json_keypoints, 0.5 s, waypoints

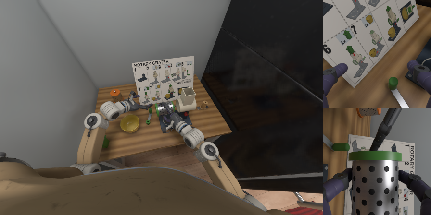R 429 64 155, 69 69 -22, 22 9 97, 60, tips 0 -41 146, 0 35 146. L 490 185 136, 76 -38 -53, -47 -88 -4, 90, tips 0 54 146, 0 -53 147. Base. Camera 87 12 659, 57 9 -82, 15 -99 0
{"right": {"points": [345.7, -19.2, 181.0, 419.9, 60.2, 116.4, 437.1, 67.2, 194.0], "thumb": [0.0, -41.2, 146.2], "index": [0.0, 35.3, 146.4]}, "left": {"points": [399.1, 230.9, 199.8, 463.6, 136.4, 134.0, 515.8, 233.3, 138.1], "thumb": [0.0, 53.7, 146.0], "index": [0.0, -53.0, 146.7]}, "base": [0.0, 0.0, 0.000]}

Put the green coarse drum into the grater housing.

{"right": {"points": [346.0, -18.9, 181.2, 421.8, 61.1, 123.7, 435.8, 66.9, 186.9], "thumb": [0.0, -14.5, 140.3], "index": [0.0, -4.3, 132.5]}, "left": {"points": [362.8, 238.0, 140.2, 414.2, 136.3, 73.4, 476.1, 227.5, 73.1], "thumb": [0.0, 53.5, 146.0], "index": [0.0, -53.6, 146.6]}}
